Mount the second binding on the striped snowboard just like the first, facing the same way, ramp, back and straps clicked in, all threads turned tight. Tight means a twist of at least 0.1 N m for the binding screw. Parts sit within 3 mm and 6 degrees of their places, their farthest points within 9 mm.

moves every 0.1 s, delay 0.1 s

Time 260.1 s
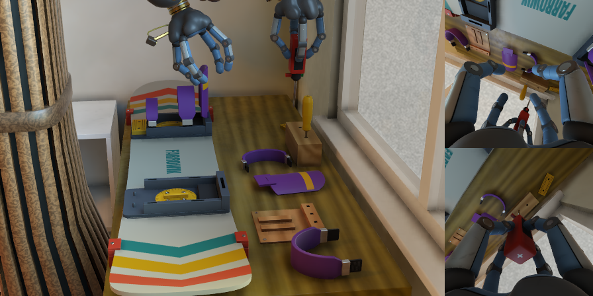C523 R554614690500600505600499507035t500475678i527500678m500529678r473501678e469547626 L491616661543588481419547535083t500552678i552500678m500449679r448500679e367554719

R508528523495501498500
R505521516497501498500
R503515510499501498500
R502509503500501499500
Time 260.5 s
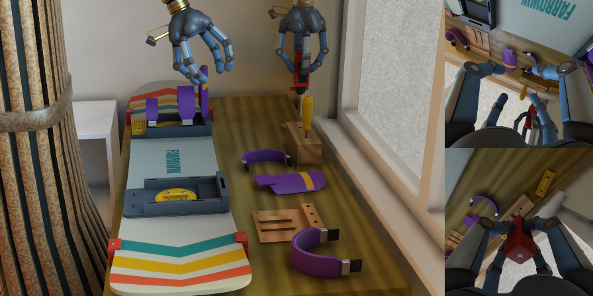C523 R557624698501600499600499506035t500475678i527500678m500529678r473501678e477538634 L491616661543588481419547535083t500552678i552500678m500449679r448500679e367554719

R500504499
hold
hold
hold
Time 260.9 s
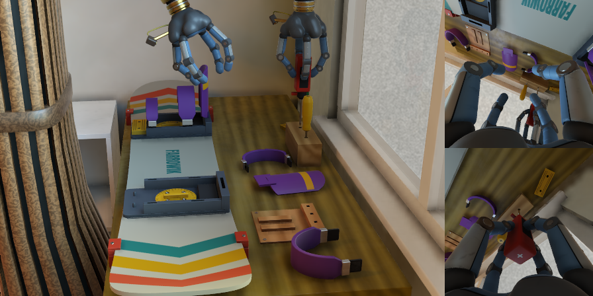C523 R558626699501600498600499506035t500475678i527500678m500529678r473501678e477538634 L491616661543588481419547535083t500552678i552500678m500449679r448500679e367554719

hold
hold
R499497498 L499500498
L499499497
R498498498
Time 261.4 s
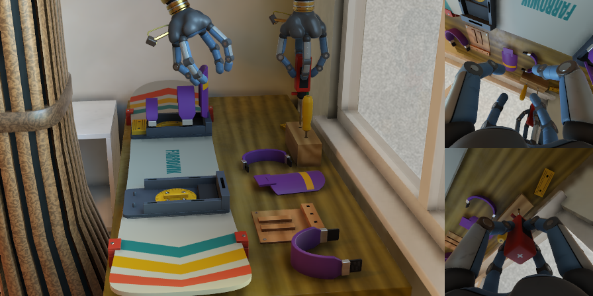C523 R558626699502600499600498506035t500475678i527500678m500529678r473501678e477538634 L491616660543588481419547535083t500552678i552500678m500449679r448500679e367554719

hold
hold
hold
R499499499
R499501499500500499500
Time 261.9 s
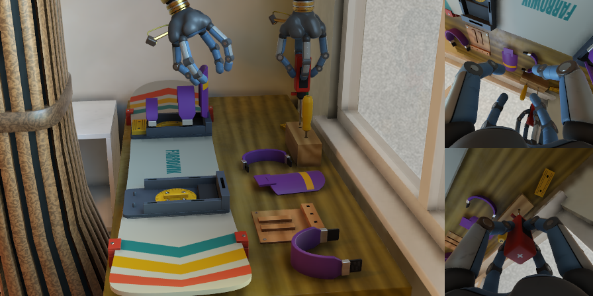C523 R558626699502600499600498506035t500475678i527500678m500529678r473501678e477538634 L491616660543588481419547535083t500552678i552500678m500449679r448500679e367554719

R499503498
R499503498
R499502499
R499501499
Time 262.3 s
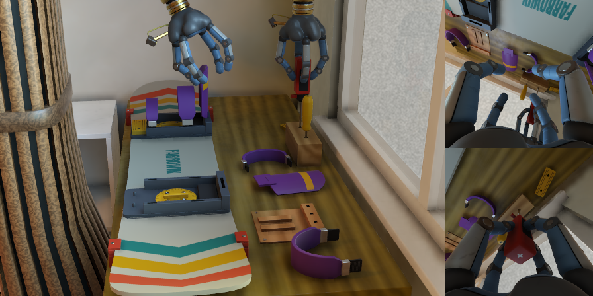C523 R558629698502600498600498506035t500475678i527500678m500529678r473501678e477538634 L491616660543588481419547535083t500552678i552500678m500449679r448500679e367554719

hold
hold
hold
R499503499
R499508499
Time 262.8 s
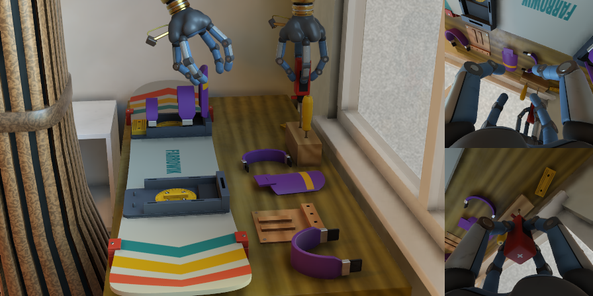C523 R558630698502600498600498506035t500475678i527500678m500529678r473501678e478538634 L491616660543588481419547535083t500552678i552500678m500449679r448500679e367554719

R499514499 L499500499
R499518499
R499519498
R499517498
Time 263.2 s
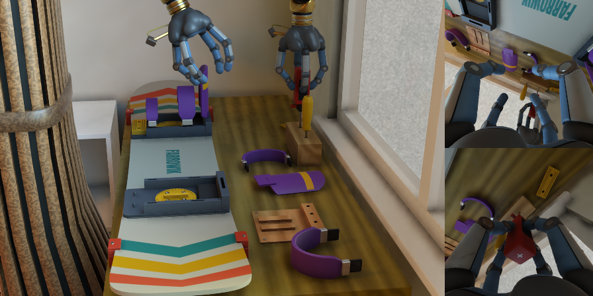C523 R558638698502600498600498506035t500475678i527500678m500529678r473501678e481535634 L491616660543588481419547535083t500552678i552500678m500449679r448500679e367554719

R499513499
R499508499
R499503499
R499501498
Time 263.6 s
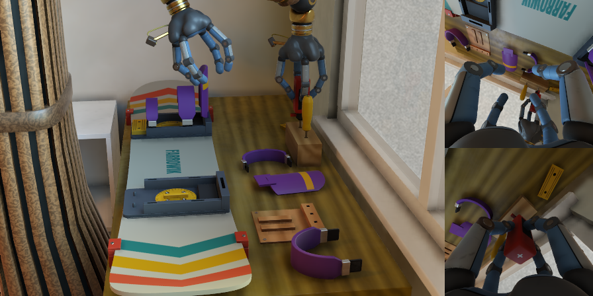C523 R558643699502600498600498506035t500475678i527500678m500529678r473501678e484532635 L491616660543588481419547535083t500552678i552500678m500449679r448500679e367554719

hold
hold
R499498499
hold
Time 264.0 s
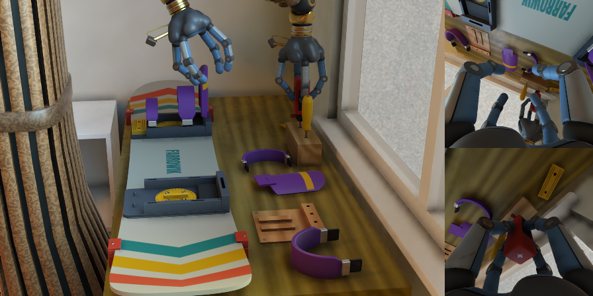C523 R558644698502600498600498506035t500475678i527500678m500529678r473501678e484532635 L491616660543588481419547535083t500552678i552500678m500449679r448500679e367554719

hold
Rt500529482i459501472m498458471r539497473
Rt500524486i466501479m498464478r533497480
Rt500519490i473501485m498472484r525497486
Rt500513494i481501491m499480490r517498491
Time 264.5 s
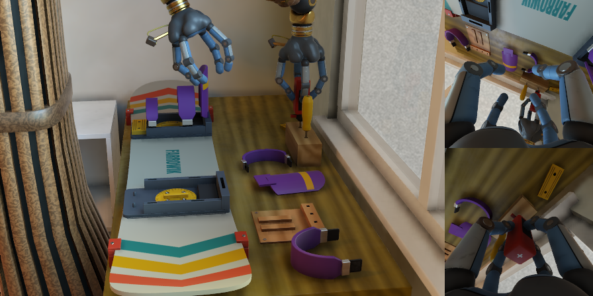C523 R558644698502600498600498506035t500475678i527500678m500529678r473500678e484532635 L491616660543588481419547535083t500552678i552500678m500449679r448500679e367554719

Rt500508496i488501495m499487494r510498495
Rt500506497i492501497m500490496r508498497
Rt500505498i494501498m500492497r506499498
Rt500505498i495501498m501494498r505499498
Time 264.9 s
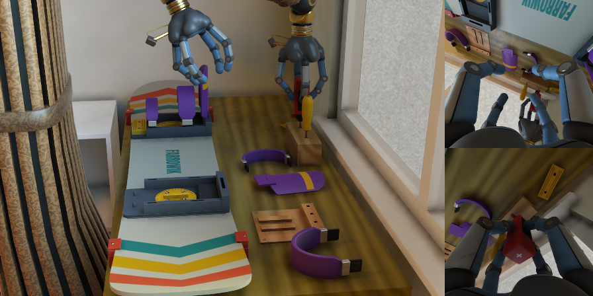C523 R558643699502600498600498506037t500473679i528500679m499530679r471499679e484532635 L491616660543588481419547535083t500552678i552500678m500449679r448500679e367554719

R499500498t500503498i497500498m500496498r503500498
R500500499t500501499i499500499m500498499r501500499
Rt500499500i501500500m500500499r500499500
Rt500499500m500501500r499500500
Rt500498500i502500500m500502500r498500500
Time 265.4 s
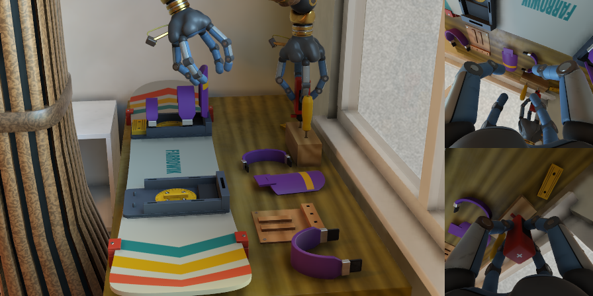C523 R558644699502600498600498506040t500471679i529500679m499531679r470499679e485531636 L491616660543588481419547535083t500552678i552500678m500449679r448500679e367554719

Rt500498500i502500500m500502500r497500500
R499499498t500493500i506500500m500505500r494500500
Rt500494500i504500500m501504500r496500500
Rt500496500i503500500m501502500
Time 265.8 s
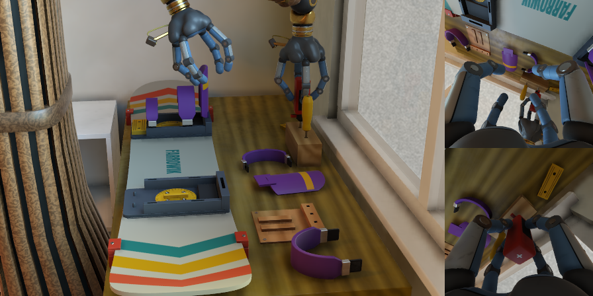C523 R558644698502600498600498506051t500465679i534500678m499536679r465499679e485531636 L491616660543588481419547535083t500552678i552500678m500449679r448500679e367554719

Rt500498500i503500500m501501500r498501500 L498499499t500498500i498500500m500502500r502500500
R498497499t500496500i505500500m500504500r496501500 L493499503501499499500t500492500i492500500m500508500r508500500
R498495499t500496500m500504500 L488500508503498497500t500489500i489500500m500512500r512500500
R498490498r497500500 L480500515505497495500t500489500i489500500m500512500r512500500
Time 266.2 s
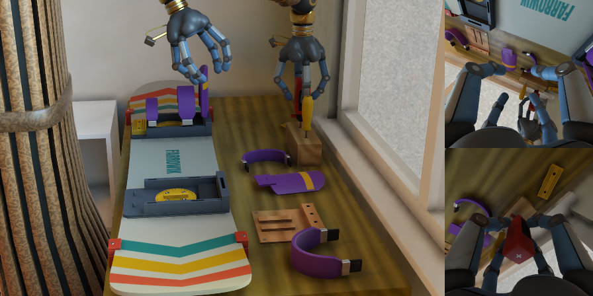C523 R558643699502600498600498506058t500461679i538500678m500539679r461500679e484532635 L488616663546587485420549535066t500542679i544500679m500457679r457500679e364552720

R498485498 L476499522506496494500t500489500i489500500m500512500r512500500
R498478499i501500500 L478500528507495494500t500489500i489500500m500512500r512500500
R499471498 L485500533507495495500t500489500i488500500m500512500r512500500
R500466497500499500500 L499500536506496498500t500490500i488500500m500511500r511500500
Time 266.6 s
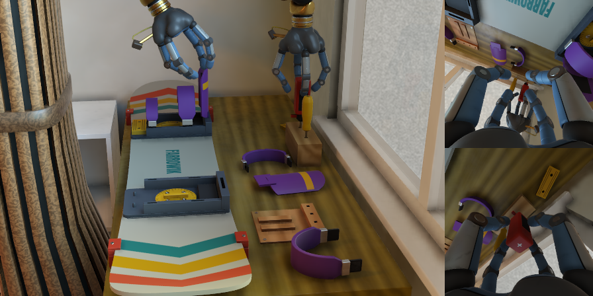C523 R558634699503600499600497506059t500460679i539500679m500540679r460500679e479537634 L481616676553584495421552534041t500530679i533500679m500469679r469500679e350542723

R502465494501499499500 L513500538504496501500t500496500i495500500m500506500r506500500
R506470486502498497500e485515490 L525500539503497503500t500497500i495500500m500504500r504500500e521514507
R508477476503496494500 L531499540502497505500t500497499i496500498m500505498r505500498e530520507
R511485465504494491500 L533499540502497506500t500498500i498500500m500501500r501500500e535522503
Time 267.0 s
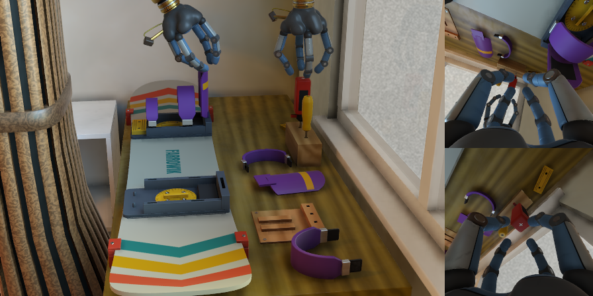C523 R560621693508600502599492509059t500460679i540500679m500540679r460500679e471545628 L492616694550586501418547532028t500524678i525500679m500477679r476500679e358547725

R514492457506493489500 L533499539502498506500i499500500
R517497451507493487500 L533503536501498506500
R517500447507492485500 L534508533501498506500m500499500
R515501446506492486500 L534515529501498507500
